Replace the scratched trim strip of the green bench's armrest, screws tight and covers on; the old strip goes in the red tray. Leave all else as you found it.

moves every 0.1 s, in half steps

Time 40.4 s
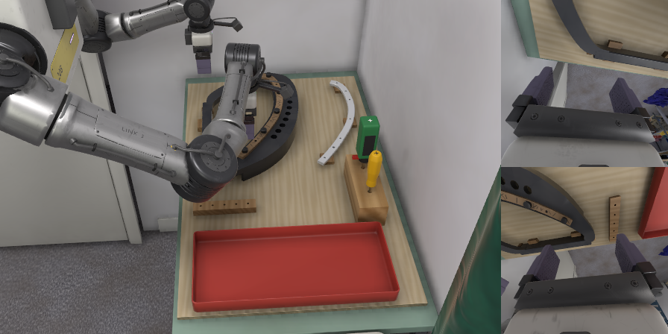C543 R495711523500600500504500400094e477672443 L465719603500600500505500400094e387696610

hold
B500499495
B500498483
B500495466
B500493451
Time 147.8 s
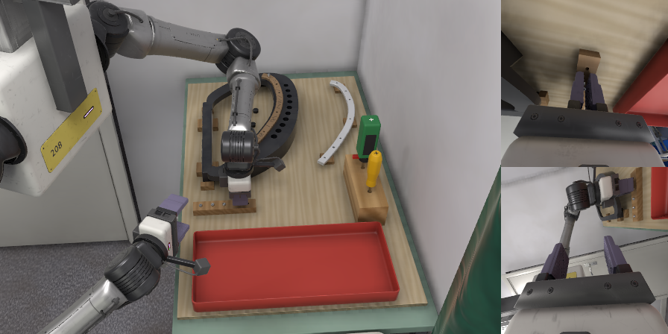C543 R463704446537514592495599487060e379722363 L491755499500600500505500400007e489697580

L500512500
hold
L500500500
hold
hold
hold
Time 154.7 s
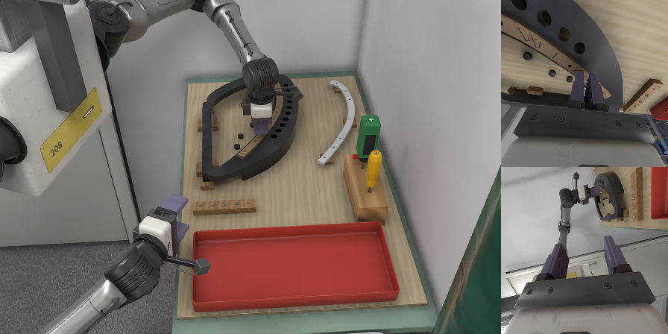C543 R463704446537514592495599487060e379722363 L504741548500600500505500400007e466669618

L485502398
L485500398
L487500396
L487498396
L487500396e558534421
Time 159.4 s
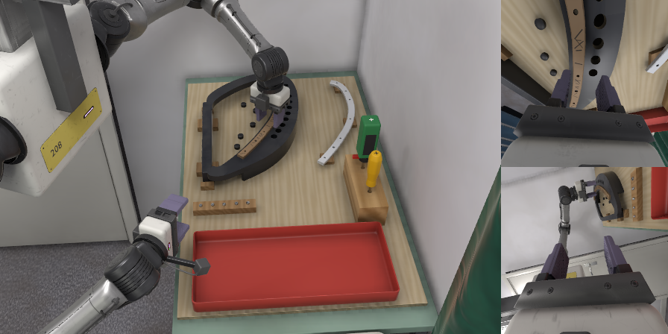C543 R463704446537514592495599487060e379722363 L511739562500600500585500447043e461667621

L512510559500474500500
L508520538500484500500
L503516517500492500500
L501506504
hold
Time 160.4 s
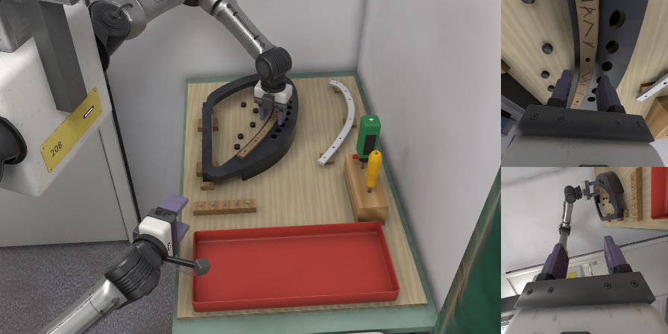C543 R463704446537514592495599487060e379722363 L513747571500600500592500460043e459667622

L500518500
L500506500
hold
L500500500500500500460
L500498500500500500460
L500498500500500500460
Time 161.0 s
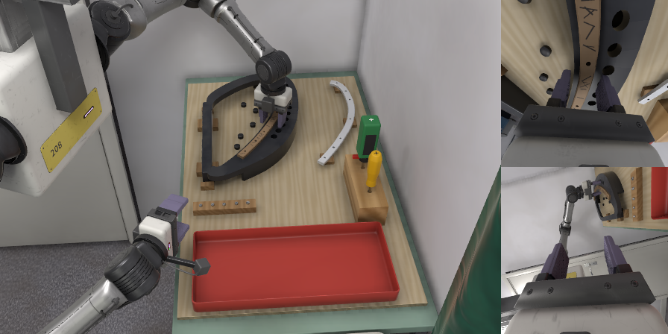C543 R463704446537514592495599487060e379722363 L513749571500600500592500460041e460668622

L500500500500500500460
hold
hold
hold
hold
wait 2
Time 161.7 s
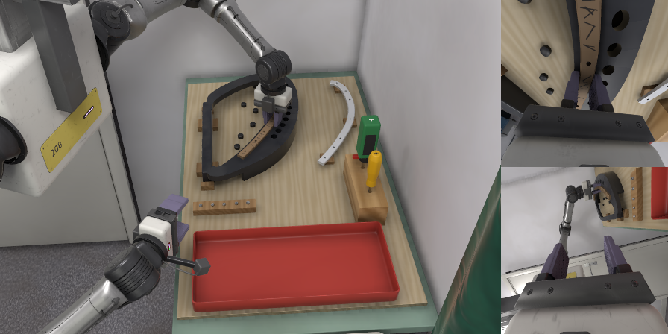C543 R463704446537514592495599487060e379722363 L513749571500600500592500460020e460668622

L500488500
L500476498
L501468484500504500500
L500470464500512500500
L500480429500522500500
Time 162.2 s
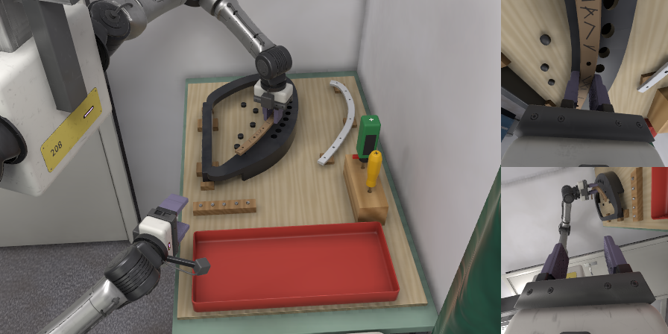C543 R463704447537514592495599487060e379722363 L513742565500600500589500454020e460667622

L500492403500530500500e551532462
L500500391500532500500e561536452
L503500389500532500500
L500500391500534500500
L498500392500534500500
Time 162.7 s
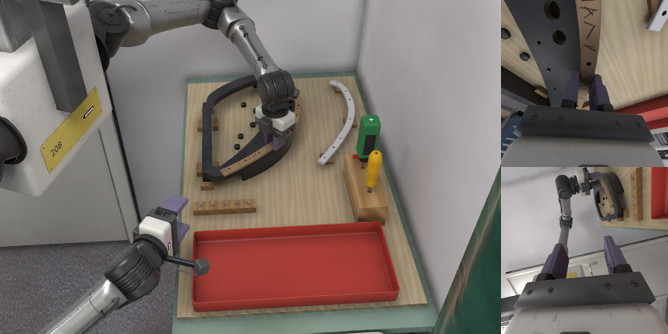C543 R463704446537514592495599487060e379722363 L514742536500600500571500429020e475677609

L500500392500532500500
L500500391500532500500
L500500392500532500500
L500500392500534500500e551522413
L500500391500534500500
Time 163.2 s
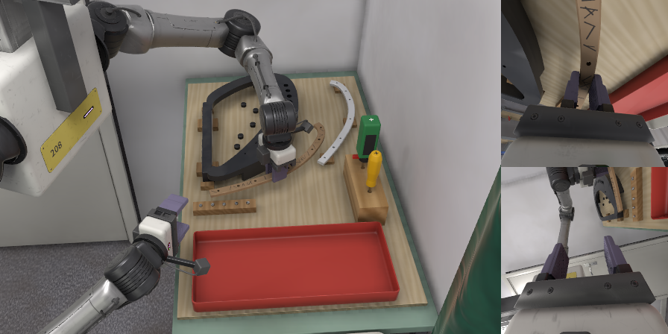C543 R463704446537514592495599487060e379722363 L514742506500600500545500411020e490686587

L500498391500532500500
L500498392498532500500
L500500392498534500500
L500500392500534500500
L500498391500532498500e522500394
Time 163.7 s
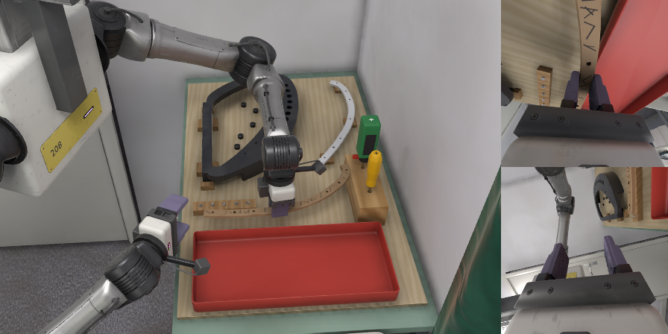C543 R463704446537514592495599487060e379722363 L514742476499600500515500401020e499691560

L500500391500532498500e516498393
L500500392500532500500e510496394
L498502394498534500500e504496395
L499504398498532500500e497494400
L501522425500522500500
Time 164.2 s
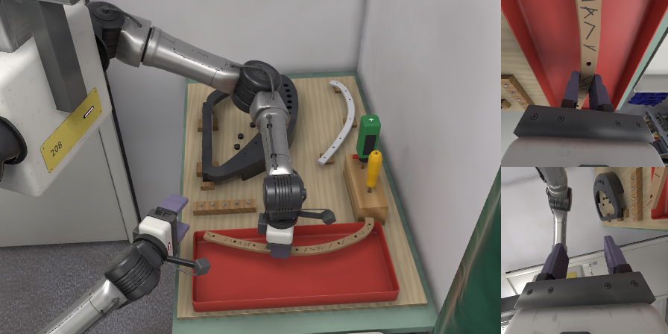C543 R463704446537514592495599487060e379722363 L514743448499600500485500401020e502690531

L501538458500512500500
L498532486
hold
L502500500
hold
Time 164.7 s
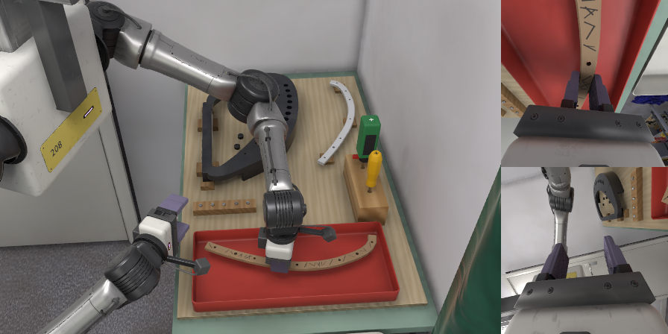C543 R463704446537514592495599487060e379722363 L514748444499600500482500402020e500692524

hold
L500518502
L500538502
L498544500
L498538498
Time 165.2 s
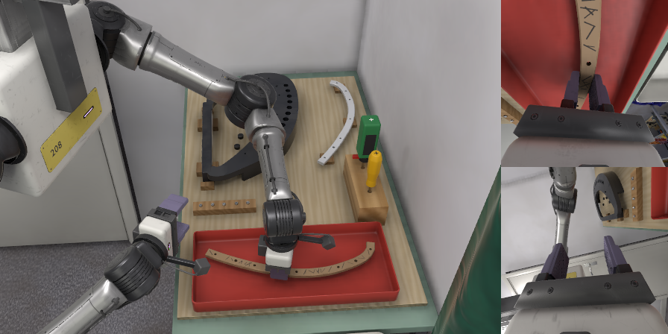C543 R463704446537514592495599487060e379722363 L513756444499600500482500402020e498695523

L500530500
L502524500500500498524
L500514500
L500506500
hold
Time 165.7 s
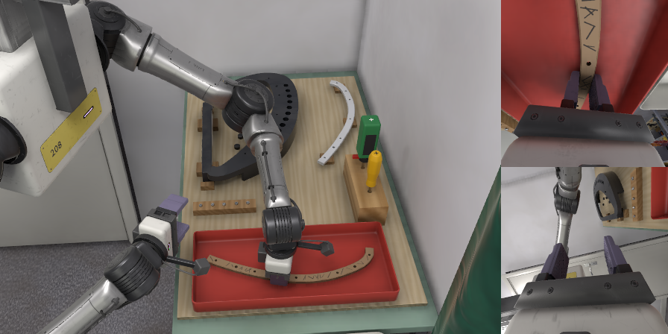C543 R463704446537514592495599487060e379722363 L514760444500600500482500402022e497698522

hold
L500498500
hold
hold
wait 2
L500472500
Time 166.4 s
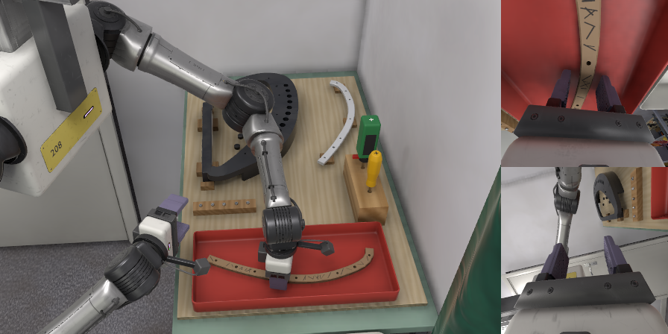C543 R463704446537514592495599487060e379722363 L514760444500600500482500402044e497698523

L500442502
L504420511e523460522
L509416528500496500500e527454535
L515436555500484502500
L521468581500472502500
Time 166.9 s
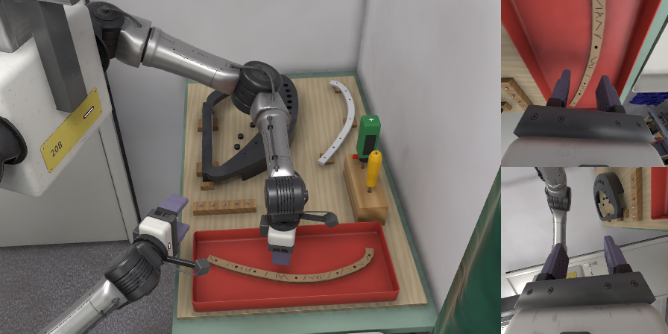C543 R463704446537514592495599487060e379722363 L515741450500600500487500401044e502689531

L524488597500468500500
L525498602502468500500
L527500602500468500500
L527500602500468500500
L527500602500468500500e487488589
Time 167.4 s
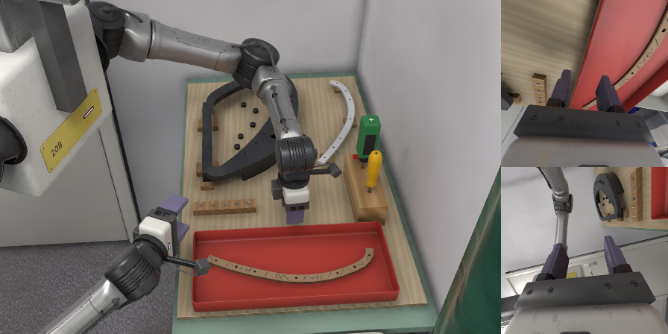C543 R463704446537514592495599487060e379722363 L522740478500600500517500402044e501689557

L527500602500468502500e483486586
L527500602502468500500e480486582
L527502602502468500500
L528500598500468500500
L532500599500468500500
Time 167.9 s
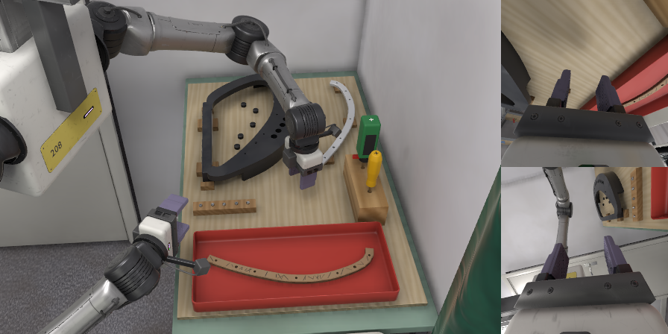C543 R463704446537514592495599487060e379722363 L530740505500600500546500411044e495685579

L536502599500470500500
L540502598500470500500
L545504595500472500500e478482545
L547506593500474500500e482484535
L552506590500476500500e485490526
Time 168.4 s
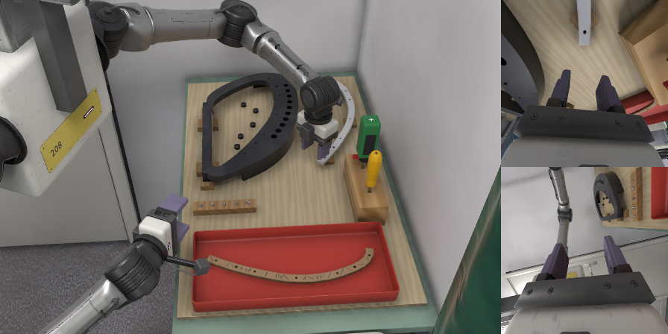C543 R463704446537514592495599487060e379722363 L541741532500600500569500427044e488681593

L554508590500476500500e488490520
L556508589500476500500
L558506587500476500500
L558508587502476498500
L559508585502476498500
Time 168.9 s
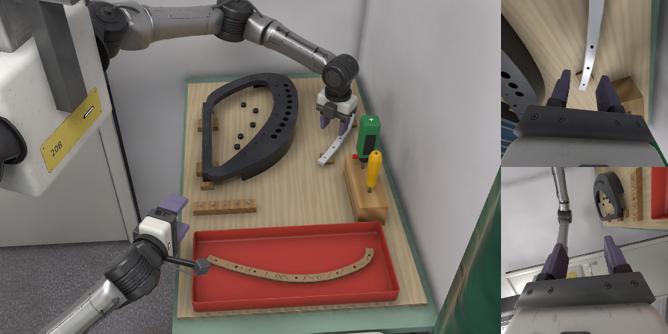C543 R463704446537514592495599487060e379722363 L556743556500600500583500445044e487680596

L557512585500474500500
L554518578500476500500
L538532553502484498500
L518544525
L505534507
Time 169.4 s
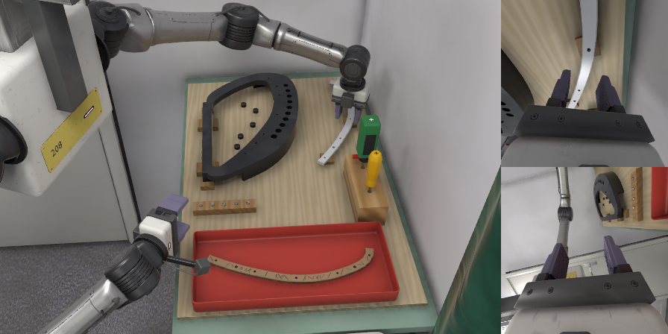C543 R463704446537514592495599487060e379722363 L568750574500600500592500460044e490683589

L502512500500500500500
hold
hold
L500514498
L500528498
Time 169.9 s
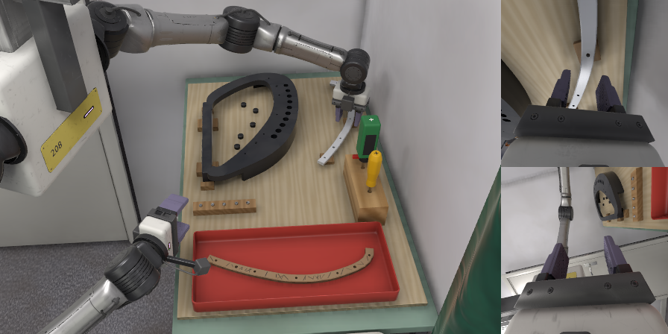C543 R463704446537514592495599487060e379722363 L568752574500600500592500460044e490684588

L501534496
L500530498
L500518500
hold
hold
L500500500500500500460
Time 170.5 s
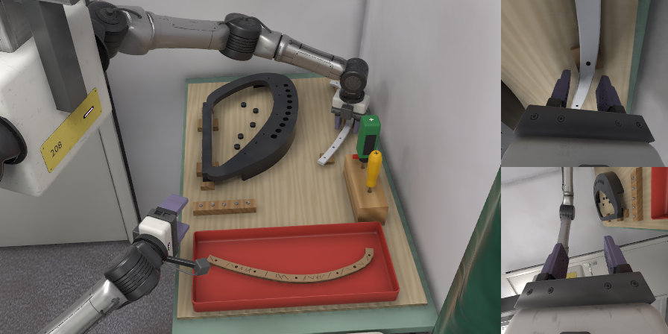C543 R463704446537514592495599487060e379722363 L568758573500600500592500460044e491687585

L500500500500500500460
L500500500500500500460
hold
L500500500500500500460
hold
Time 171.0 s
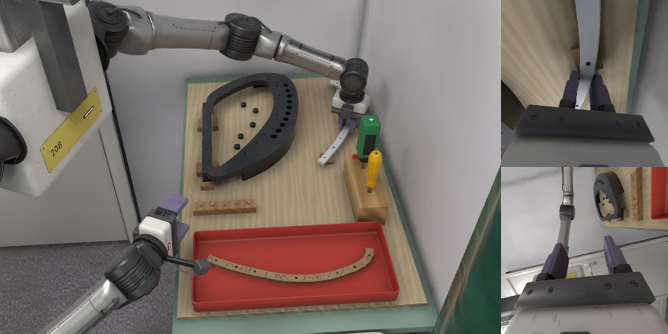C543 R463704446537514592495599487060e379722363 L568758573500600500592500460021e491687585

hold
hold
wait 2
L500488500e501488506
L500474500e500480514
L502452502
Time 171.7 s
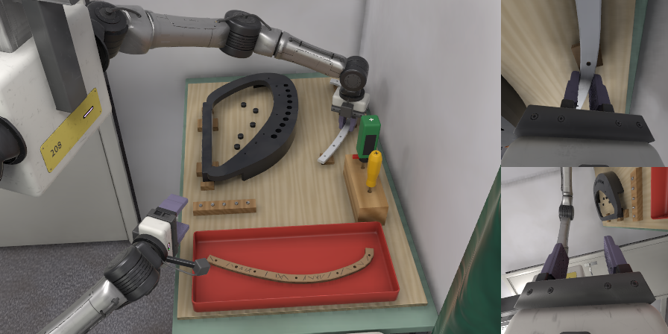C543 R463704446537514592495599487060e379722363 L568756573500600500592500460020e491685586

L496438501
L469436501
L437446499
L409468499
L395490496
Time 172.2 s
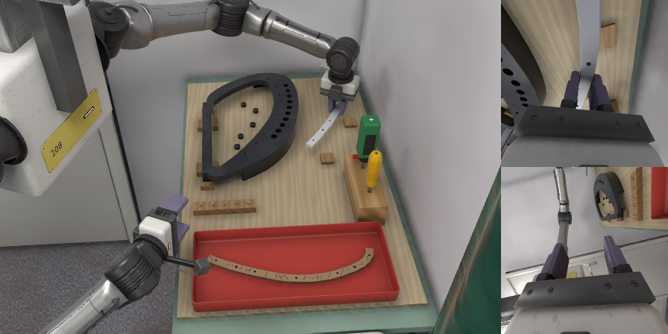C543 R463704446537514592495599487060e379722363 L556741573500600500592500460020e482678602

L389500495
L388500493
L387500495
L389500495
L397502495
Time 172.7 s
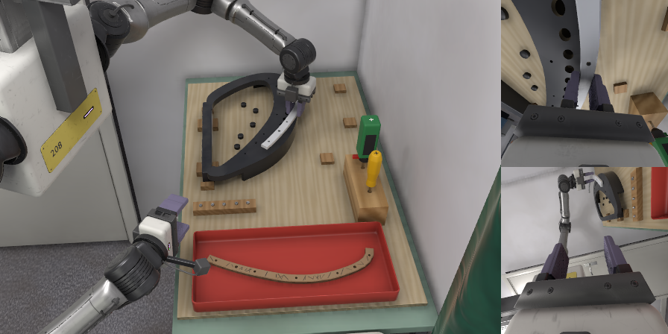C543 R463704446537514592495599487060e379722363 L526741572500600500592500460020e464669619

L412506495
L444518497
L476528498
L494522499
hold
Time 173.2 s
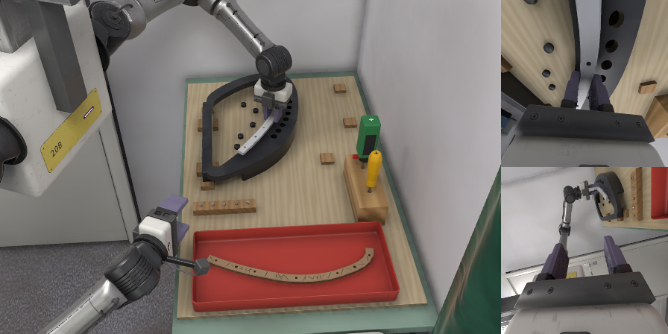C543 R463704446537514592495599487060e379722363 L513745571500600500592500460020e459666622

hold
hold
L500506500
L500510498
L500512498
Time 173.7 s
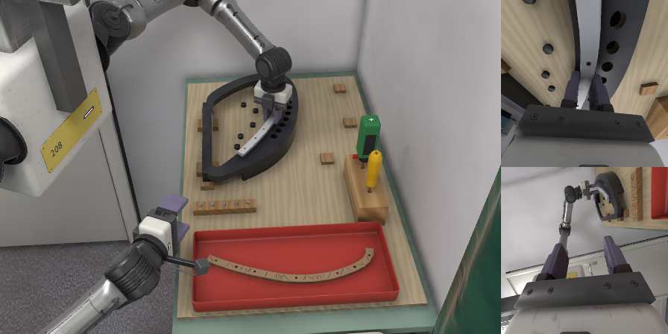C543 R463704446537514592495599487060e379722363 L513747571500600500592500460020e459667622

L500510500
L500508502
L500508500
hold
hold
L500502500500500500524
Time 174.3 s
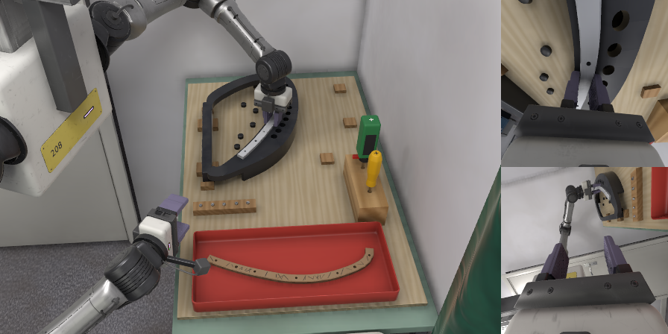C543 R463704446537514592495599487060e379722363 L513749571500600500592500460020e460668622

hold
hold
hold
hold
hold
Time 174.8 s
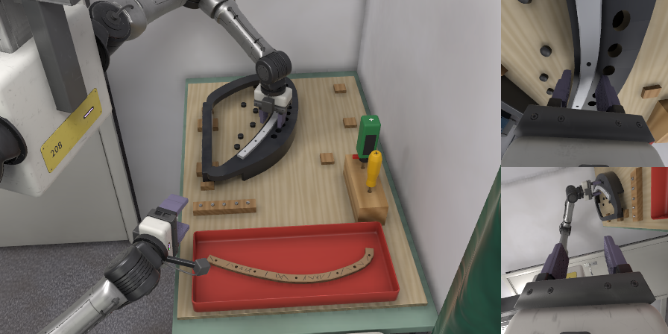C543 R463704446537514592495599487060e379722363 L513749571500600500592500460044e460668622

hold
hold
L500472500
L499448494500502500478
L493456468500514500500
L486482439500528500500e523508486
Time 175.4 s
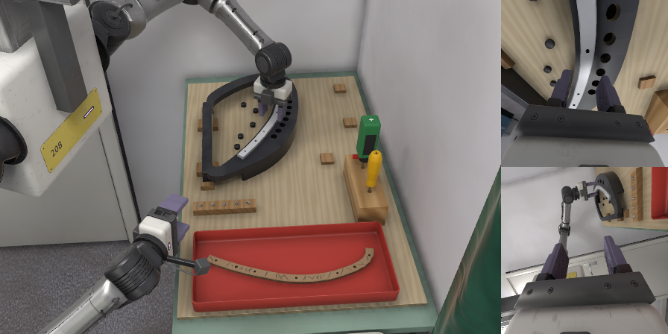C543 R463704447537514592495599487060e379722363 L513741568500600500590500456040e459666622

L484498418500534500500
L482502414500536500500
L482504416500538500500
L482504418500538500500
L482504418500536500500
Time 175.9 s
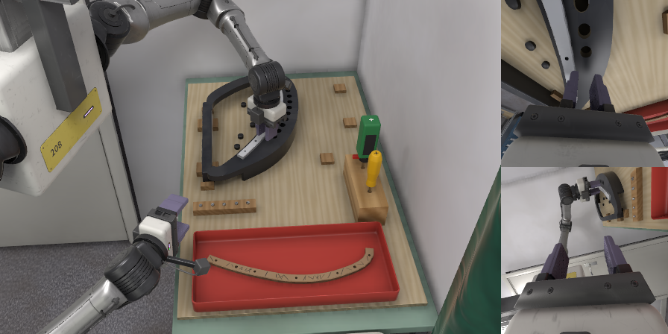C543 R463704447537514592495599487060e379722363 L508742546500600500570500428022e469674614

L482502416500536500500
L482502418500538500500
L482502418498538500500
L482504418498536500500e544528443
L482504416500536500500
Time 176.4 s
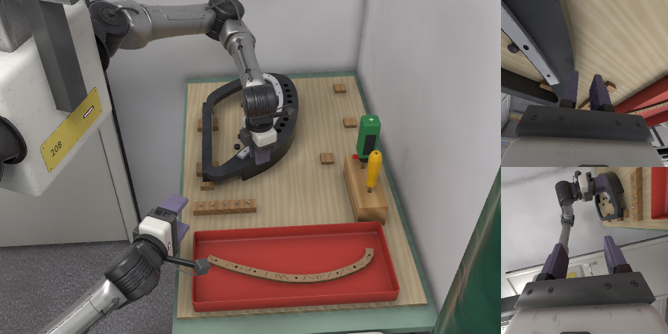C543 R463704446537514592495599487060e379722363 L503742523500600500541500409022e481683601

L484502416500538500500
L483504420500536502500
L483512430500536502500
L486520441500532500500
L489536458500520500500
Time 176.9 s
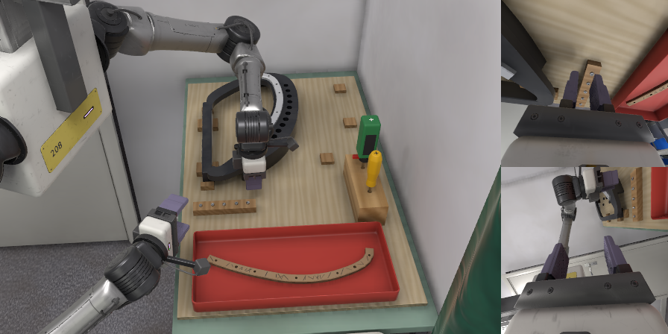C543 R463704446537514592495599487060e379722363 L499745503500600500508500400022e490691584

L495546473
L496532487
hold
hold
hold
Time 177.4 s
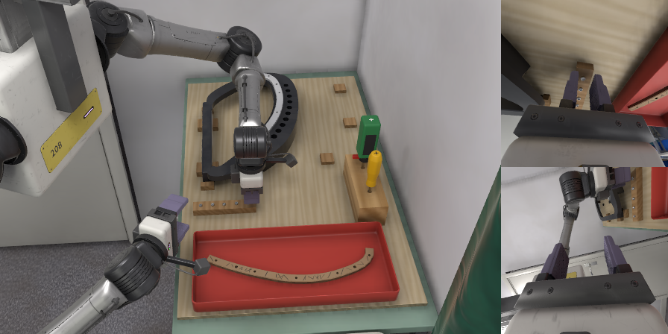C543 R463704446537514592495599487060e379722363 L498751499499600500505500400022e490695580

hold
hold
L500510502
L500520502e500500500
L500524502
L500522500
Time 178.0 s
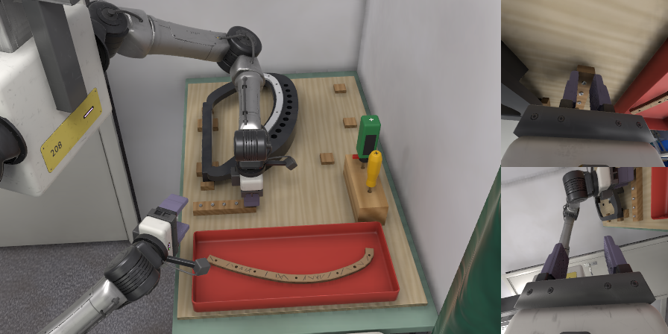C543 R463704446537514592495599487060e379722363 L498755499499600500505500400022e490695580

L500514500
hold
hold
L500500500500500500478
hold
hold
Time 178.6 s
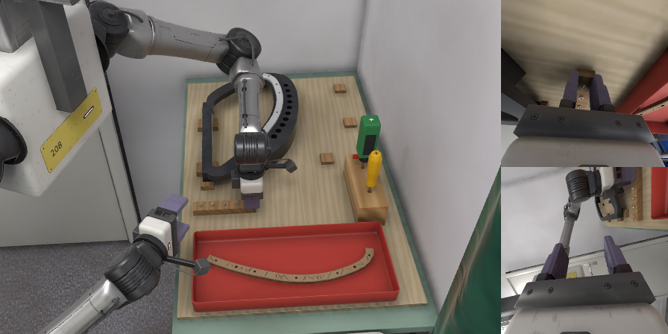C543 R463704446537514592495599487060e379722363 L498757499500600500505500400022e490696579

hold
hold
hold
hold
hold
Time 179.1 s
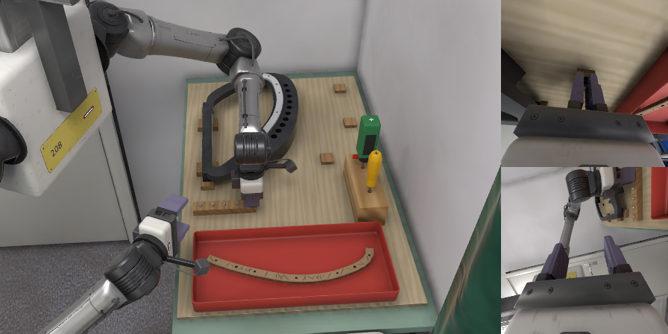C543 R463704446537514592495599487060e379722363 L498757499500600500505500400007e490696579

L500480500
L500460500
L501446504
L504442515
L506448548
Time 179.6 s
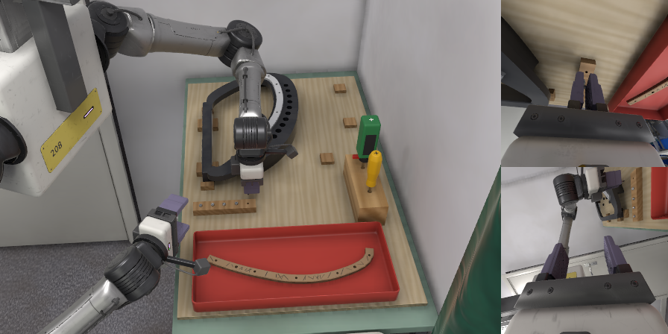C543 R463704446537514592495599487060e379722363 L498744502500600500505500400007e491692582

L511464581500500500500
L513482602
L512494606
L512498606
L515500604
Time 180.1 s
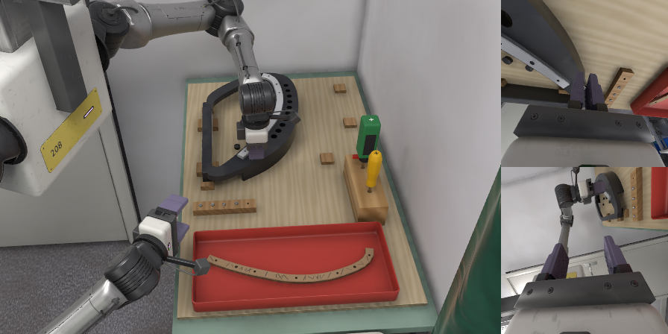C543 R463704446537514592495599487060e379722363 L501741529500600500505500400007e479681604

L514500606
L514500606
L514500606
L514498606
L514498606
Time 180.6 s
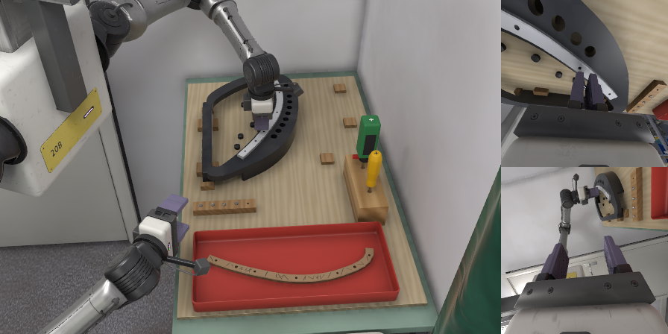C543 R463704446537514592495599487060e379722363 L505741558500600500505500400007e463668620

L514500606
L514500606
L512498606
L514498606
L514500606
